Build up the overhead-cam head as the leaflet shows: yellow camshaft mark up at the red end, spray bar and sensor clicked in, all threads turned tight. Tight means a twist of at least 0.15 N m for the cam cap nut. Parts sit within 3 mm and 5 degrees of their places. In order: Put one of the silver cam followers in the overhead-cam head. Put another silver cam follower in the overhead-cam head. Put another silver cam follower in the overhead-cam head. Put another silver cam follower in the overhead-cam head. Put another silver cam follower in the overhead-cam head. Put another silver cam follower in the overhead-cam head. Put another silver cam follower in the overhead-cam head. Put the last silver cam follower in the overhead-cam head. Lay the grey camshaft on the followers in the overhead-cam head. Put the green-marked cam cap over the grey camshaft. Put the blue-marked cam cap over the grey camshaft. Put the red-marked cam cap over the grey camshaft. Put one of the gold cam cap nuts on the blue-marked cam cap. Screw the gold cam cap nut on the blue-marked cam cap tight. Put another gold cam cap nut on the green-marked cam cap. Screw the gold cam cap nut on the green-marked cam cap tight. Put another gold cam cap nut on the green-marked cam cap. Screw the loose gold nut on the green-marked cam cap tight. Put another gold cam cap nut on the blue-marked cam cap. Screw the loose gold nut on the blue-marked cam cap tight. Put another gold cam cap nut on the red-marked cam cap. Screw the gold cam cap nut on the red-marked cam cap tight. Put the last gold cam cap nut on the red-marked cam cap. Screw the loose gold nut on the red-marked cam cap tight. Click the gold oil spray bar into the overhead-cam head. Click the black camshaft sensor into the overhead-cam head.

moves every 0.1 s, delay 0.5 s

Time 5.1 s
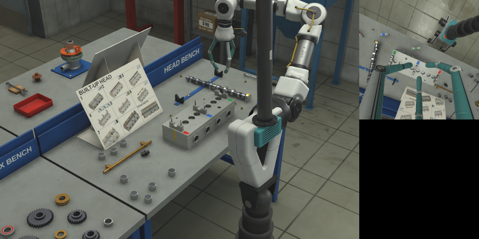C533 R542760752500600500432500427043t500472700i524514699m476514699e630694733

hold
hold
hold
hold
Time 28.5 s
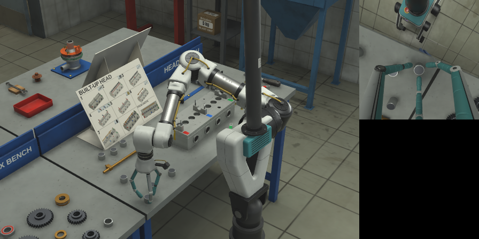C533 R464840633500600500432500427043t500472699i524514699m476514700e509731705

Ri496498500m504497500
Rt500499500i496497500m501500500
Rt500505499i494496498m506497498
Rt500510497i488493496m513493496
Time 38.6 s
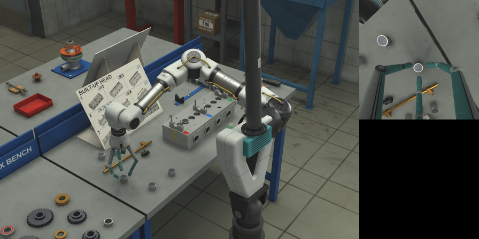C533 R436835664500600500403500522043t500472700i524514699m476514700e511731709

hold
Rt500504500i498498500m502498500
Rt500506500i496497500m504497500
Rt500506500
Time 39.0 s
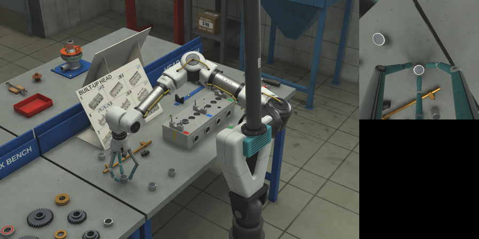C533 R437840664500600499402500522043t500472700i524514699m476514700e511735710

Rt500506500i496498500m504498500
Rt500506500i496498500m504498500
Rt500506500i496498500m504498500
Rt500502499i499499499m502499499
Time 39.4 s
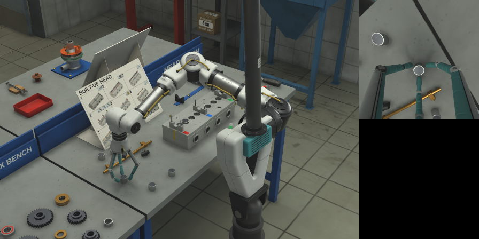C533 R437840664500600499402500522040t500474700i523513699m477513700e510735710

Rt500507497i493495497m508495497
Rt500512496i486491495m515491495
Rt500515495i482490494m518489493
hold
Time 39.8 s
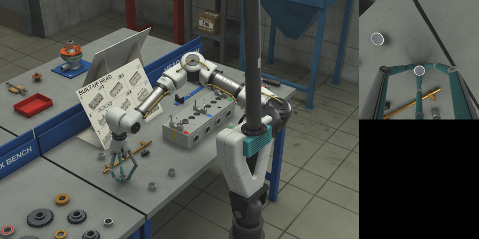C533 R437840664500600499402500522029t500481700i519511700m481511700e510735710

hold
R502491500501501500500t500513496m518489493e501493498
R505483504501502500500
R512475513500505500500
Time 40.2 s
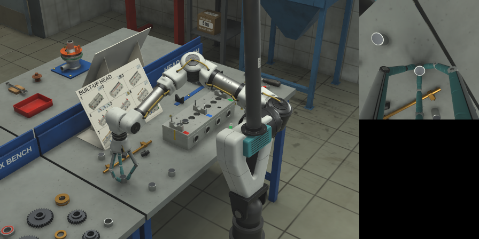C533 R436840664500600499402500522027t500482699i518510699m482511699e510735710

R521472523500507500500
R531469536500510500500e534477530
R539467546500512500500e545472535
R545467553500514499500e552474538
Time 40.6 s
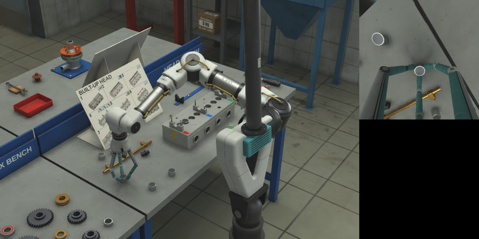C533 R437839664500600500403500522026t500483699i517511699m482511699e511735710

R549468557500516499500e557475537
R550469559500518499500e561479536
R551469560500519499500e564481533
R551469560500519499500e566483529
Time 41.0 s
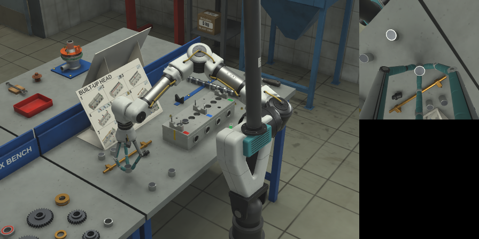C533 R443831673499600500405499530026t500483699i517511699m482511699e517728715

R551470560500520499500e566486525
R551470560500520499500e568489522
R551470560500520499500e567493519
R551469560501520499500e566496515
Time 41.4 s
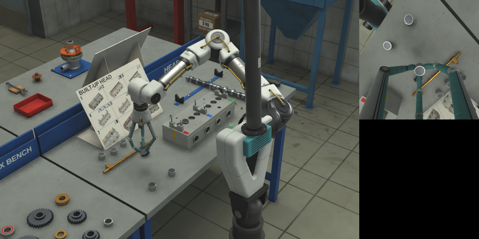C533 R458821692499600500412500547026t500483699i517511699m482511699e535719728

R552470560501519499500e564499512
R551472560501519499500e562502509
R551476560500518499500e559505507
R549484557500517499500
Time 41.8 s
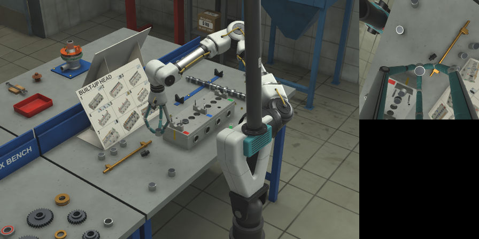C533 R475811712499600499424500565026t500483699i517511699m482511699e557714737

R546495553500515499500
R538511544501513499500
R529524534501511499500
R519532522501509499500e517528511
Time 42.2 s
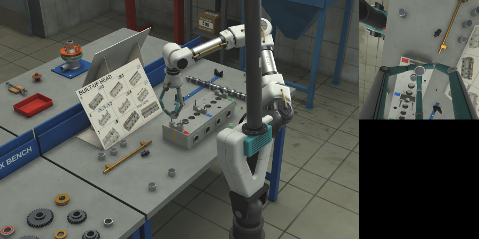C533 R491802733499600500440500580026t500483699i517511699m482511699e579713742

R511534512501507500500e510528511
R505531504e505523509
R502525500e501515506
R500515498
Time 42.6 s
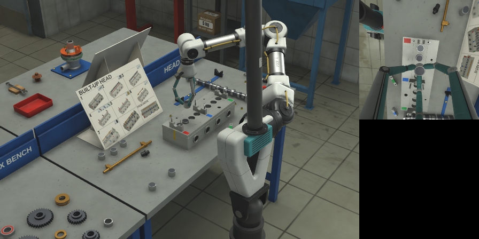C533 R505801750499600499454500589026t500483699i517511699m482511699e595717744

hold
hold
R500499499
hold
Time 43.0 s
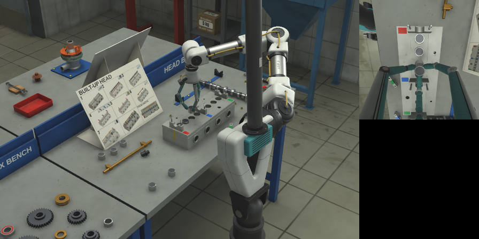C533 R509812755500600500461500592026t500483699i517511699m482511699e599725747

hold
R500503498
R500508497
R500513497500500499500
R500514498
R501513498
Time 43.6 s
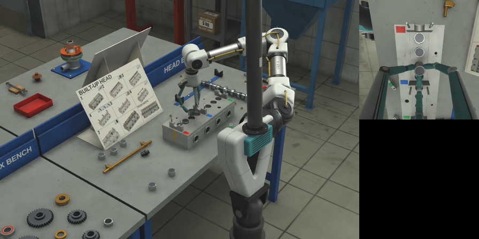C533 R509815755499600500461500592026t500483699i517511699m482511699e599726748

R501510499
Rt500512497i482491494
R500502498
hold
